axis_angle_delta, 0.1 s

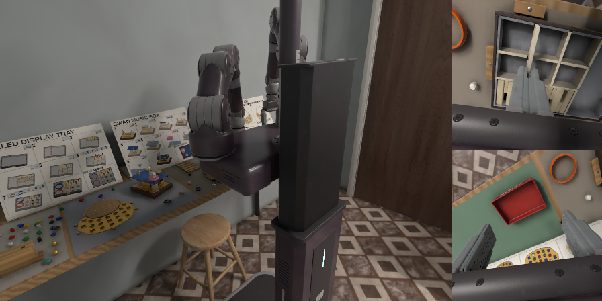R 306 -363 176, 1 -1 -100, 30 95 0, 94. L 326 -137 55, 0 0 -100, 0 100 0, 3. Base. Camera -462 536 497, 74 -56 -36, -62 -78 -7

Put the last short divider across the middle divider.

right position: 0.0 0.0 0.0; gripper: 9.4
left position: 0.0 -0.1 -0.3; gripper: 0.0
base: 0.0 0.0 0.0
